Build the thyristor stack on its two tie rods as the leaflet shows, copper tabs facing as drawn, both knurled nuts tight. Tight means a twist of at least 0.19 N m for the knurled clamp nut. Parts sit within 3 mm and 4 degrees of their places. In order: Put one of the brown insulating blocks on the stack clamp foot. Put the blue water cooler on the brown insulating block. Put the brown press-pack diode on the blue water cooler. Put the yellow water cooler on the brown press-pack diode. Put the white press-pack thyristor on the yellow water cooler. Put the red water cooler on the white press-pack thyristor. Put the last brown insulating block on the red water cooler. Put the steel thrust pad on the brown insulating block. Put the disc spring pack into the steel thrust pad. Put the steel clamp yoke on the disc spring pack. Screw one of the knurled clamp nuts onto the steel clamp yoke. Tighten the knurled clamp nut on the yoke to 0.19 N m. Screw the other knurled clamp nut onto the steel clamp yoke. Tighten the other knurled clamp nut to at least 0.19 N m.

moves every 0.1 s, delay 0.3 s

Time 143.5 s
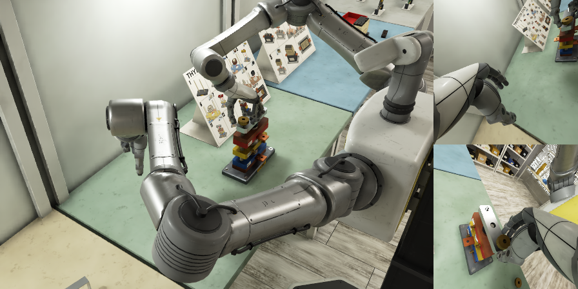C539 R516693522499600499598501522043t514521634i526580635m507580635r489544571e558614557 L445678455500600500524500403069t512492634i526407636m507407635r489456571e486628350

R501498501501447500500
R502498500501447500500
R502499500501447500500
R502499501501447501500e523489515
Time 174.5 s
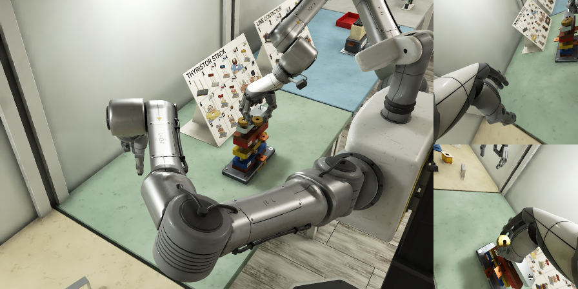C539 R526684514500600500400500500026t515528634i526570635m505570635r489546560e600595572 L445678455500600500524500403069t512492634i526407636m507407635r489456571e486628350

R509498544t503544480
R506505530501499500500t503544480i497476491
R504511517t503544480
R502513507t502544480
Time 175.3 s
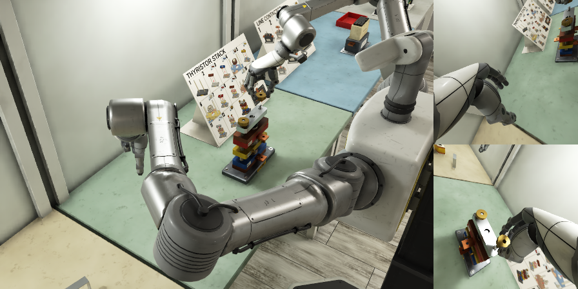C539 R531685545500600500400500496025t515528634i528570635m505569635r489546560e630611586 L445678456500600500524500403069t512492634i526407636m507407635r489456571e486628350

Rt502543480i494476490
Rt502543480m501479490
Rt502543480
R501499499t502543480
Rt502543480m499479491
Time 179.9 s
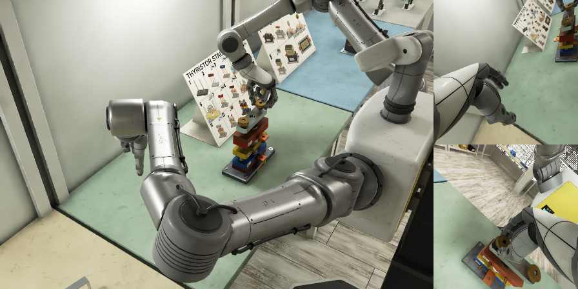C539 R532692545500600501589500454027t515528634i525571635m509570636r489546560e580610573 L445678455500600500524500403069t512492634i526407636m507407635r489456571e486628350

R503500502500556501500t503544480
R503500502499555501500t503544480m497481492e550504516
R503500502499555501500t503544480e550504512
R503500501500556501500t503544480e548502508
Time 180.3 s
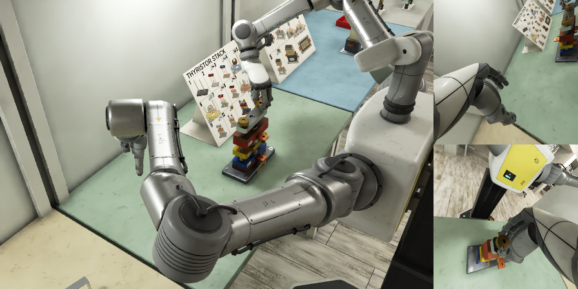C539 R531693545501600501526501403026t515528634i527570635m509570635r489546560e596611582 L445678455500600500524500403069t512492634i526407636m507407635r489456571e486628350

R503500501500549501500t503544480m499480491e539500504
R503500501499537502500t503544480e527500501
R503500500499523501500t503544480e515500500
R503500500500510500500t503544480
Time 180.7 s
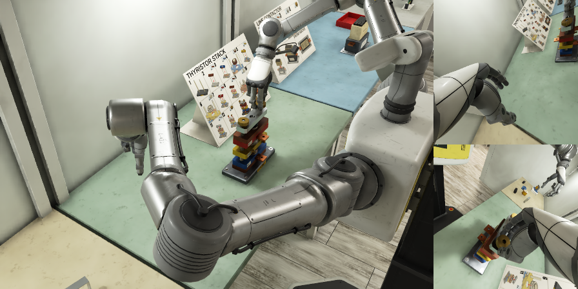C539 R531692545501600501447501415026t515528634i526570635m507570635r489546560e617611586 L445678455500600500524500403069t512492634i526407636m507407635r489456571e486628350

Rt503544480
Rt503544480
Rt503544480
R503500500500499500500t501524493i497487496m499490497
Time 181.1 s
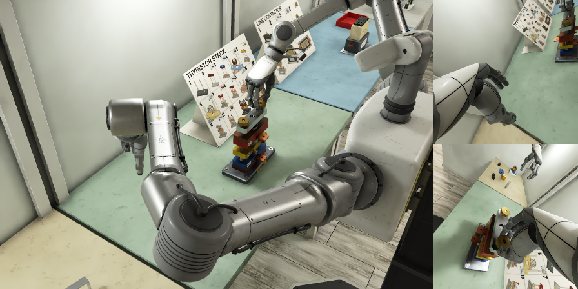C539 R531693545500600500425500434026t515528634i527570635m508570635r489546560e625611586 L445678456500600500524500403069t512492634i526407636m507407635r489456571e486628350

R503500500500498500500t500499500i500499500m500499500
R503500499500496500500i500501500m500501500
R502500499500495500500
R502500499500488500500t500500499i500501500
R502500499500475500500i500501500m500500499
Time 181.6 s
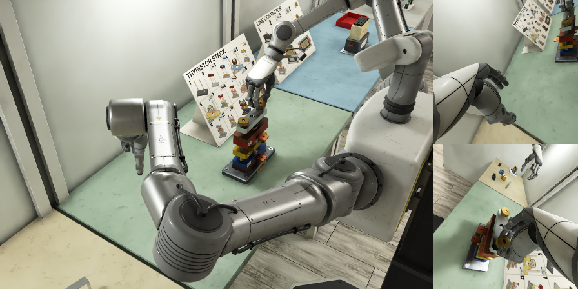C539 R531692545500600500426500433028t515527634i526571636m508571636r489546560e625611587 L445678456500600500524500403069t512492634i526407636m507407635r489456571e486628350

R502500499500462500500t499496500i500505500m500504500
R500500500500452500500t499494500i499508500m500508499r500498505
R500500500500447499500m499509499r500499506
R500500500500446499500t500498500m499505500r500499506e446508493
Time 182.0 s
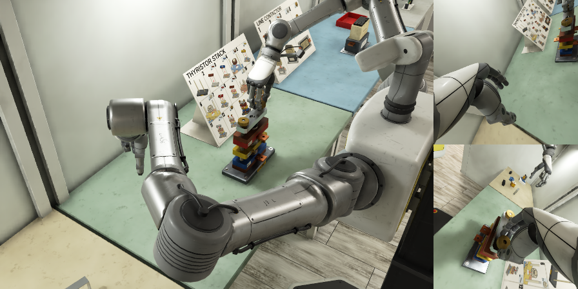C539 R532693545500600500442500419032t514525634i527573636m508573636r489546560e622615588 L446678455500600500524500403069t512492634i526407636m507407635r489456571e486628350

R500499499500446499500t500501500i500501500m499501500r500499506
R501499499501445499500
R501500499501445500500m500499500r500499504
R501499499501446500500m500499500e457498480
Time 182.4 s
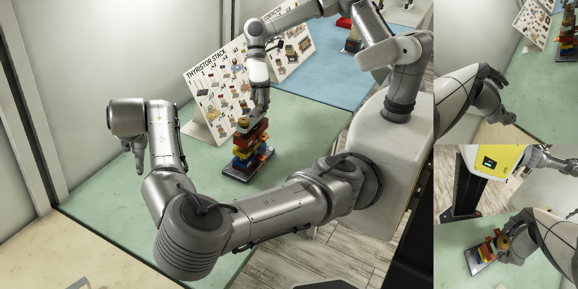C539 R532693545500600500515500401045t513519634i526580636m507582635r489545566e604621589 L445678456500600500524500403069t512492634i526407636m507407635r489456571e486628350

R501499500502446499500
R501499500502446499500
R501499500501445500500e476487479
R500499500501445500500e482471473
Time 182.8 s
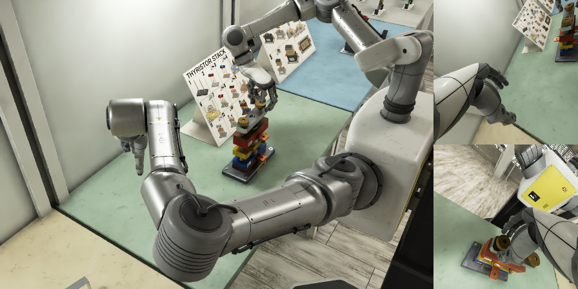C539 R532693545499600499583500444044t514521634i526580636m507581635r489544571e586621582 L445678456500600500524500403069t512492634i526407636m507407635r489456571e486628350

R501499500502446500500e489467473
R502498500502445500500
R502498500501445500500e505483492
R501499501501446501500
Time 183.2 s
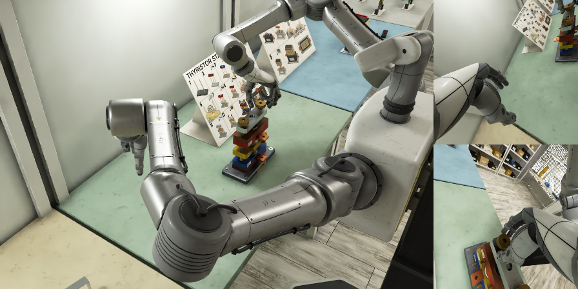C539 R531693545500600499597501523043t514521634i526580636m507580635r489544571e576615573 L445678455500600500524500403069t512492634i526407636m507407635r489456571e486628350

R501499501501445501500
R501498501500445501500e527490509
R502498500500446501500e534497517
R502499500500445501500
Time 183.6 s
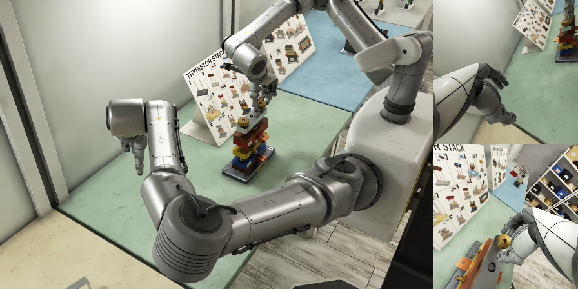C539 R532693544500600499548500588043t514521634i526580636m507580635r489544571e579606570 L445678455500600500524500403069t512492634i526407636m507407635r489456571e486628350

R501499501500446501500
R502499500500446501500
R502499500500451501500
R502498500499462502500e544512514
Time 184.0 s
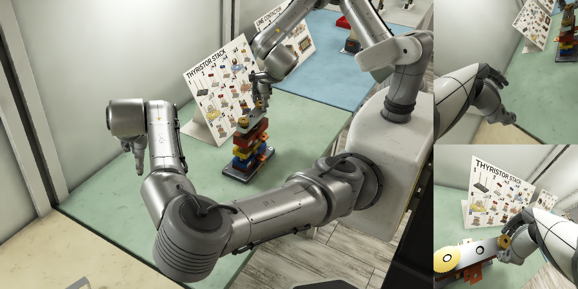C539 R532693545501600500468501595043t514521634i526580636m507580635r489544571e593605577 L445678455500600500524500403069t512492634i526407636m507407635r489456571e486628350

R501498500499477502500
R501498500499490502500
hold
hold
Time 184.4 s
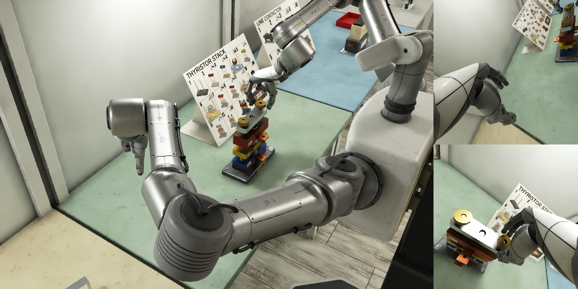C539 R532693545501600501414501551043t514521634i526580636m507580635r489544571e614610585 L445678456500600500524500403069t512492634i526407636m507407635r489456571e486628350

hold
hold
hold
R502500499
